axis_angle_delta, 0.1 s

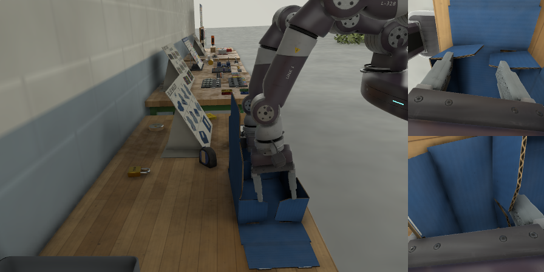R 481 -140 20, 1 14 -99, -1 99 14, 94. L 463 142 88, -15 3 -99, 97 -16 -15, 72. Base. Camera 629 848 505, 1 -94 -34, -100 0 -4

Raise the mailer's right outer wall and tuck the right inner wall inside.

right position: 0.0 0.0 0.0; rotation: -0.37 -0.93 -0.03 0.2
left position: 0.3 -0.1 -0.5; rotation: -0.11 -0.88 0.46 3.5; gripper: 6.7
base: 0.0 0.0 0.0
